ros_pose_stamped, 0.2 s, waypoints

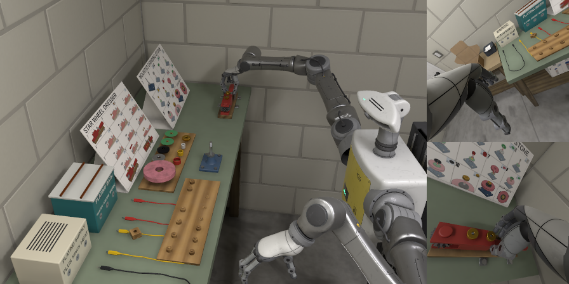R 494 -873 89, 0 0 -100, 82 -57 0, 28, tips 15 29 134, 26 74 136, 7 73 135, -11 44 71. L 461 401 202, 0 0 -100, -100 0 0, 104, tips 9 10 133, 25 -112 135, 7 -113 135, -11 -113 131. Base. Camera 611 1179 1083, -1 -85 -53, -100 2 0
right_pose: {position: {x: 0.4940, y: -0.8730, z: 0.0892}, orientation: {x: -0.885, y: -0.465, z: 0.000, w: 0.002}}
right_gripper: {position: 0.0283}
right_thumb: {thumb_x: 0.0150, thumb_y: 0.0290, thumb_z: 0.1342}
right_index: {index_x: 0.0256, index_y: 0.0743, index_z: 0.1358}
right_middle: {middle_x: 0.0068, middle_y: 0.0727, middle_z: 0.1351}
right_ring: {ring_x: -0.0106, ring_y: 0.0437, ring_z: 0.0709}
left_pose: {position: {x: 0.4605, y: 0.4007, z: 0.2023}, orientation: {x: 0.707, y: -0.707, z: 0.000, w: 0.001}}
left_gripper: {position: 0.1037}
left_thumb: {thumb_x: 0.0088, thumb_y: 0.0099, thumb_z: 0.1331}
left_index: {index_x: 0.0249, index_y: -0.1125, index_z: 0.1348}
left_middle: {middle_x: 0.0065, middle_y: -0.1125, middle_z: 0.1353}
left_ring: {ring_x: -0.0114, ring_y: -0.1133, ring_z: 0.1313}
base: {forward: 0.0000, left: 0.0000, turn_left: 0.000}

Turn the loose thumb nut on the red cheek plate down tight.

right_pose: {position: {x: 0.5046, y: -0.8432, z: 0.0892}, orientation: {x: -0.886, y: -0.463, z: 0.001, w: 0.002}}
right_gripper: {position: 0.0265}
right_thumb: {thumb_x: 0.0156, thumb_y: 0.0295, thumb_z: 0.1341}
right_index: {index_x: 0.0260, index_y: 0.0731, index_z: 0.1354}
right_middle: {middle_x: 0.0065, middle_y: 0.0729, middle_z: 0.1355}
right_ring: {ring_x: -0.0106, ring_y: 0.0440, ring_z: 0.0705}
left_pose: {position: {x: 0.4612, y: 0.3999, z: 0.2016}, orientation: {x: 0.707, y: -0.707, z: 0.000, w: 0.001}}
base: {forward: -0.0005, left: -0.0001, turn_left: -0.002}
